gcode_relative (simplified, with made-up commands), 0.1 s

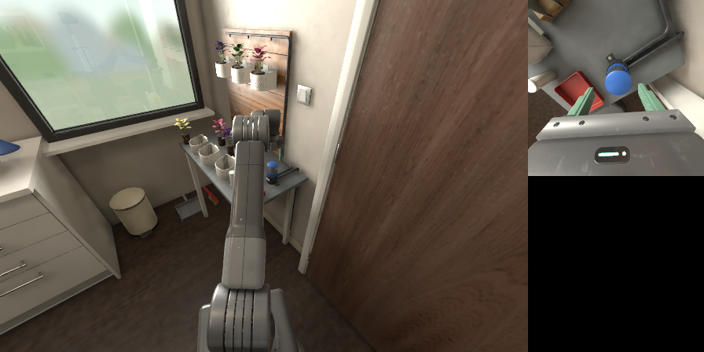R 750 -226 150, 0 0 -100, -3 -100 0, 80. Camera -82 -18 715, 77 -15 -62, -20 -98 0

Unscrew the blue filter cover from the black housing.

G91 G1 X1.3 Y-2.9 Z-14.6
